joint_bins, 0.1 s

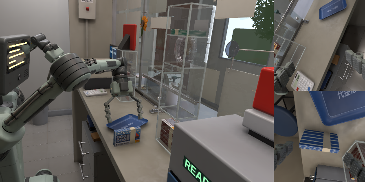R joints 138 19 -122 87 -63 108 -37, 529 -180 87, -1 -51 -86, 100 -5 2, 116. L joints 41 108 15 128 -54 75 -13, 380 258 198, 67 -33 -67, -70 -59 -41, 116. Torso joints 242. Camera 257 -877 445, 39 87 -29, 92 -39 6

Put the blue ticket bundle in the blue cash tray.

129 134 129 128 132 125 136 255 128 128 128 128 128 128 128 255 128
